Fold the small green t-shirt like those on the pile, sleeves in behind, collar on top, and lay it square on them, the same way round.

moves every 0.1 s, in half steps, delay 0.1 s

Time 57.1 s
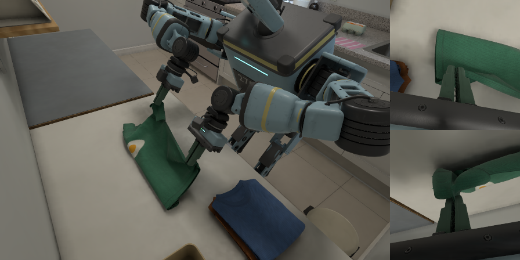C540 R474627433454586476546500411003e463566513 L504635369456585471445500583004e587569338

R540548528502506496500 L529530522
R540546528502504496500 L528530520
R539544526502504496500 L528530520501500497500
R536540525501506497500 L526528520
R534538526502506496500 L526526520
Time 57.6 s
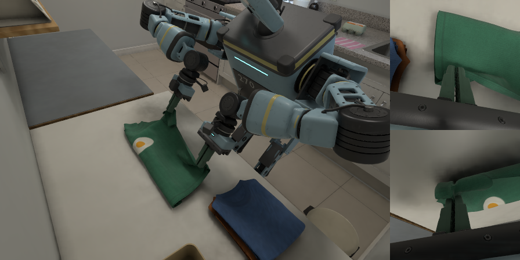C540 R486641441456588481541500409003e461572508 L513644375458586472444500583004e587573337

R534534526502506496500 L526524520
R532530523502506496500 L524522516
R531528521502506496500 L524520516
R526526520501508497500 L521518516
R522522517501506497500 L517516513
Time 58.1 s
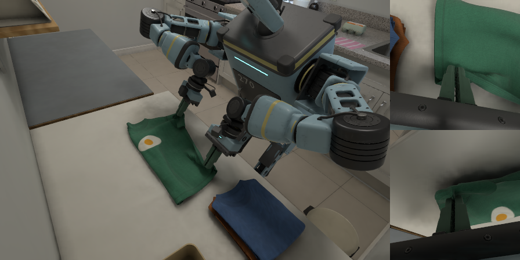C540 R494649446458589484536500407003e461577505 L519650379458586472444500583004e587576337

R513512511 L510510508502500499500
hold
hold
hold
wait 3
R509504504501502495510 L509504504504500495510e501492502
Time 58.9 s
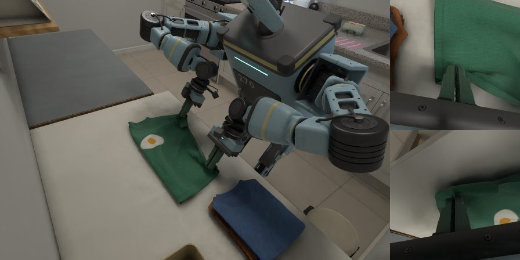C540 R496651448459590485534500406003e461579503 L521651381458587473445500583004e586578337

R518508510505502488500 L518506510507500489509
R522510513507500484500 L522508513509500488500
R524510514506500483500 L523510515510500485500
R524506514506500483500 L525508515511500484500
R525506515508500482500 L526504517511500484500
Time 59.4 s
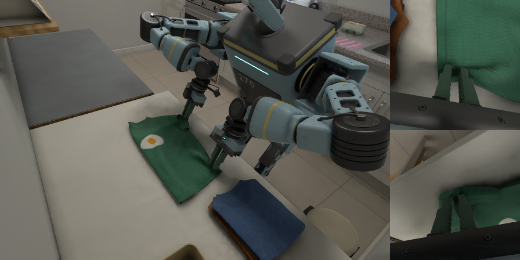C540 R501653451469594489534500406013e460581505 L525653383467592478444500583013e587577337

R529504518508500479500 L531504521513498483500
R530502519507500477500 L535504524514496480500
R529502518507500477500e497502518 L535504524514496480500
R525500515508500479500 L531500521514496480500e501494502
R515492510506506483500 L524492514513490483500
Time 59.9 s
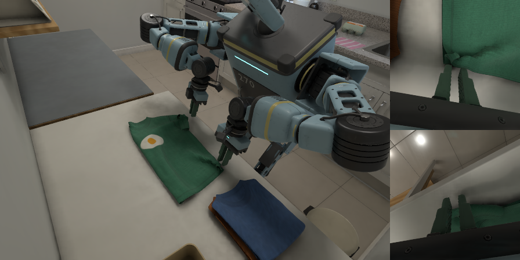C540 R509654456490599497534500406013e459583510 L535654389485598490442499582013e588576336

R506482506504512486500 L517480509511482487500
R501470502502518492500 L512468505508478490500
R498462501503522494500 L508460502507474491500
R494464501502524496500 L503464498504472495500
R488472500500524500500 L498474497503470498500
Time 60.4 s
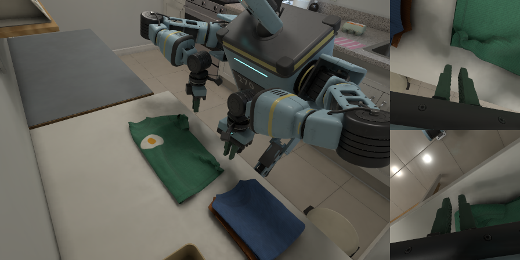C540 R510647457500600501519501402013e459580515 L539647391497600498428499569013e590573336

R483478499500526500500e502482515 L496478493502470499500
R476480498500528500500e504484519 L492480491502470499500
R469480495500528500500e502486522 L490480487502468499500
R468484493500526500500 L489484486502468499500
R465484493500526500500 L486484485500470500500
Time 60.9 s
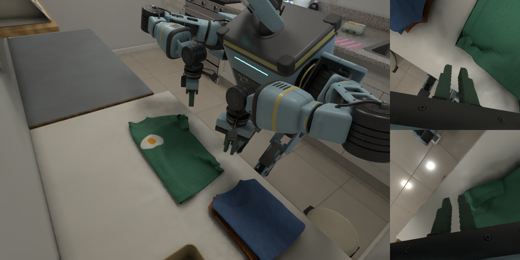C540 R505641457500600500496500400013e460577519 L537641389498600499412499547013e592570336

R463486492500526500500 L485486483500468500500
R463490492500526500500 L487490482502468499500
R464492491500528500500 L487494482502470499500
R465496493500528500500 L487496487502470499500e498490504
R468498493500526500500 L487498487500470500500e498494501
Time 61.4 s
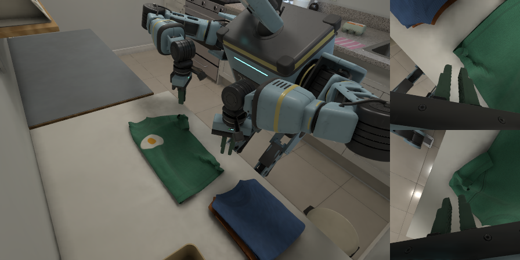C540 R495638454500600500471500404013e460576523 L533638384499600500402499519013e593570336

R469500495501524502500 L487498487500470500500e498498501
R471500494501524502500 L487500487500472500500
R473502493500524500500 L488502488500472500500
R473500493500524500500 L487500489498472501500
R474502495500524500500 L487502489500474500500
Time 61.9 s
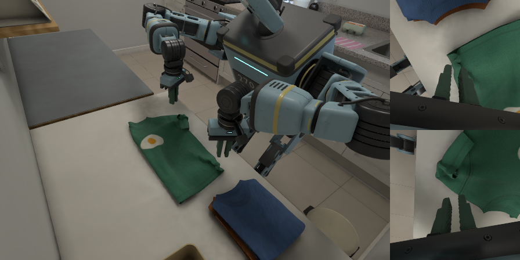C540 R487638453500600500449501414013e460576525 L530637381499600500400499491013e592569337

R474502495500522500500 L487504489500476500500
R474504495500520500500 L487504489500476500500
R476504495500520500500e500496504 L488504491500478500500
R478504494500520500500 L489504490500478500500
R478504494500518500500 L489504490500480500500
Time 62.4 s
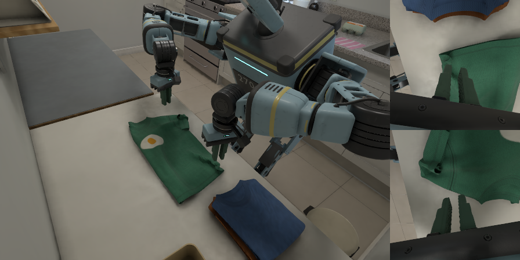C540 R479639451501600501430501428013e460577526 L526638378499600500406499465013e590569337

R479506496500516500500 L490506492500480500500
R479504496501516502500 L490506492500482500500
R481504495501514502500 L490504492498484501500e493494504
R485506495500512500500 L491504493498486501500
R492504498 L494502497500492500500
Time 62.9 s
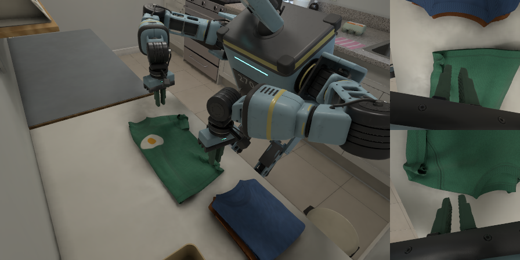C540 R474640450500600501421501439013e460577526 L524640376499600500413499451013e589569337

R497500499498502501500
hold
R500500500500500500500 L501500502500500500500
hold
R500502500500500500523 L500502500500500500523
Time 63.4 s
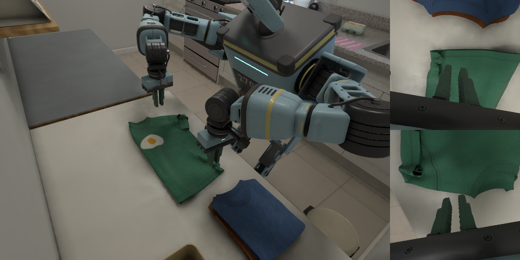C540 R472640450500600500419500441013e460578526 L523640375500600500415499447013e588569338

R498508501 L498508497
R496518500500502500500 L496518493500498500500
R492524498 L495524491
R490528499500502500500 L494526490500498500500
R493530500500504500500 L495530491500496500500
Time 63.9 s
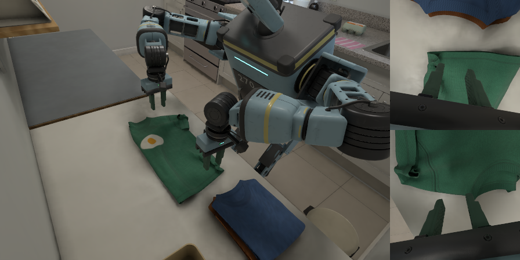C540 R471644449500600500418500442036e460580526 L522644374500600500415499447036e587572337

R495532499 L496532493
R495534499500502500500 L498534497500498500500
R498534501 L499534498500498500500
R500534500e499508498 L499532498
R500530500 L500528500
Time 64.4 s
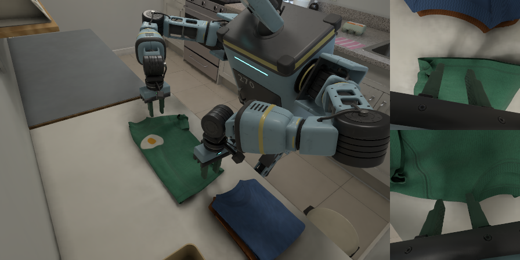C540 R470653450501600500417501444036e459584525 L521652373500600500417500445036e586575337

R500526500 L500524500
R500522500 L501520502
R500510500 L500510500
R500504500
hold
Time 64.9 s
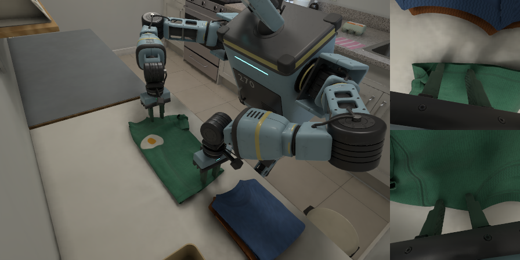C540 R470658449500600500417500444036e459586524 L521658373499600499417499444036e585578337

hold
R500504500500500500497 L500504500500500500497
hold
R500506500502500499497 L500506500500500500497
hold
